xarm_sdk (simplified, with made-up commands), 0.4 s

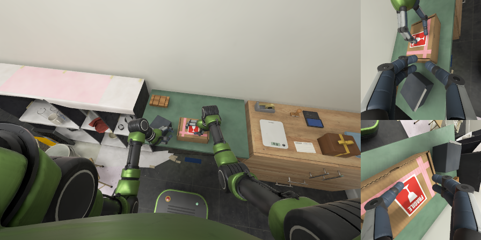R 553 8 118, 7 62 -78, 24 75 62, 58, tips 0 -45 147, 12 31 147, -12 31 147. L 468 129 187, 56 -55 -62, -77 -7 -63, 15, tips 0 17 146, 12 -15 146, -12 -16 147. Base. Camera 100 11 984, 51 8 -86, 15 -99 0
right.set_servo_cartesian([553.3, 7.8, 118.4, 141.8, -5.4, 166.2])
right.set_gripper_position(393)
right.move_thumb(0.0, -44.6, 146.9)
right.move_index(11.5, 30.6, 146.6)
right.move_middle(-11.5, 31.0, 146.8)
left.set_servo_cartesian([467.6, 128.8, 187.0, -134.4, -28.0, -110.1])
left.set_gripper_position(103)
left.move_thumb(0.0, 17.1, 145.6)
left.move_index(11.5, -15.0, 146.3)
left.move_middle(-11.5, -15.5, 146.8)
base.move(0.0, 0.0, 0.0)

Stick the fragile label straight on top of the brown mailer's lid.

right.set_servo_cartesian([580.1, -66.0, 194.9, 141.5, -5.7, 166.2])
right.set_gripper_position(315)
right.move_thumb(0.0, -32.6, 145.3)
right.move_index(11.5, 30.9, 146.7)
right.move_middle(-11.5, 31.3, 146.8)
left.set_servo_cartesian([466.3, 134.1, 189.3, -134.6, -27.7, -110.1])
left.set_gripper_position(102)
left.move_thumb(0.0, 16.8, 145.5)
left.move_index(11.5, -15.9, 146.2)
left.move_middle(-11.5, -15.6, 146.8)
